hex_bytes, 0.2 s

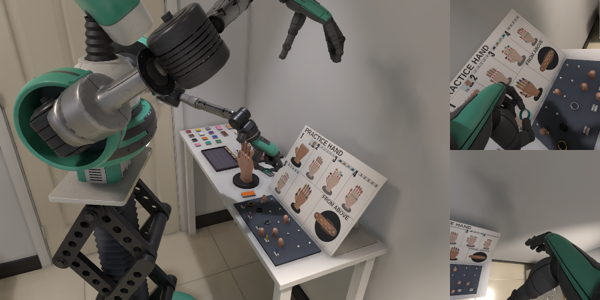R 196 162 777, 0 100 0, 100 0 -5, 96, tips 15 -12 123, 21 106 124, 4 106 125, -13 107 122, -28 104 102. L 157 627 1015, 1 100 0, -99 1 17, 8, tips 18 -31 106, 18 -64 108, 6 -45 63, -10 -43 56, -22 -42 50. Base. Camera 792, 1 47 88, 100 -1 0

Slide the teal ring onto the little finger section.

8008008008008008000008008008008008008008008008008008008008008008006188EC78A7E27FF7ADFFF800800800800800800800800800800800800800800800800800800
